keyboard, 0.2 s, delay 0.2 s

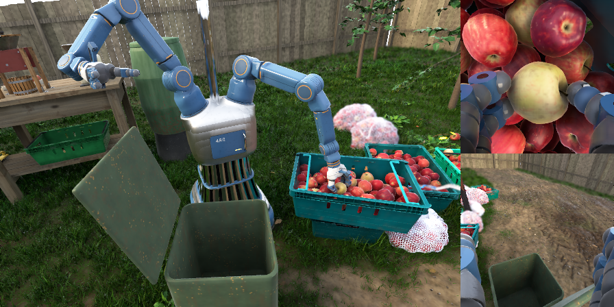R -372 120 771, 86 12 -49, -49 -7 -87, 115, tips 0 -72 116, 15 70 117, -15 70 117. L 485 787 985, 29 94 -18, -85 16 -50, 50, tips 0 39 116, 15 -33 118, -15 -34 118. Camera 1176, -5 49 87, 100 10 0

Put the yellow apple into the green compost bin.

L> r31 w1 x15
